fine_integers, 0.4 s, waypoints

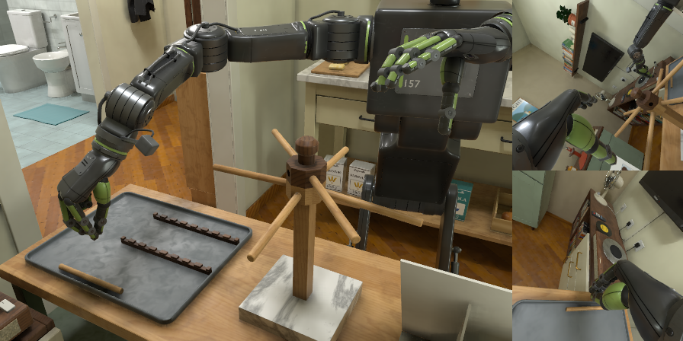R 599 -554 988, -2 -1 -100, 80 -59 -1, 0, tips 15 43 124, 24 51 126, 6 52 126, -10 40 62, -21 40 56. L 515 -57 1224, 55 -34 -76, -30 77 -56, 96, tips 15 12 123, 21 -106 124, 4 -106 125, -13 -107 122, -28 -104 102. Base. Camera 1123 -86 1430, -84 -27 -46, -30 96 -3
59897,-55412,98797,28034,14149,-419,0,1489,4294,12430,2357,5108,12591,609,5204,12551,-973,4032,6158,-2116,3994,5553,51490,-5712,122446,-6269,24899,-6763,9600,1501,1198,12309,2111,-10567,12423,398,-10621,12530,-1255,-10690,12154,-2815,-10438,10222,0,0,0

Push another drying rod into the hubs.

58210,-59063,93498,25810,18101,-435,0,1583,4677,12314,2270,4773,12463,603,5037,12491,-976,4083,6036,-2120,4035,5502,51472,-5727,122449,-6276,24900,-6757,9600,1501,1198,12309,2111,-10567,12423,398,-10621,12530,-1255,-10690,12154,-2815,-10438,10222,-1,-1,0
